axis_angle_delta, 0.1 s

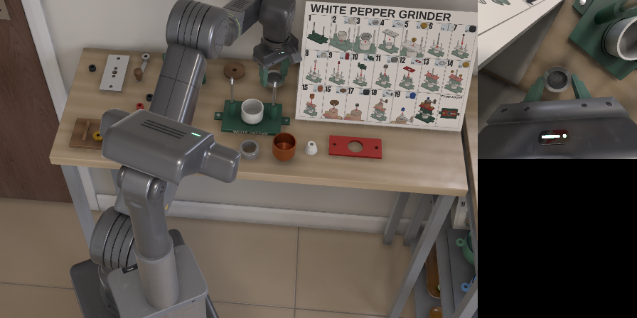R 480 -522 35, 0 0 -100, -19 98 0, 55. Base. Camera -630 86 1372, 54 -25 -80, -41 -91 1

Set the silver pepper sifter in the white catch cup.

position: -1.3 1.5 2.6; rotation: 0.53 0.85 0.05 0.1; gripper: 4.5
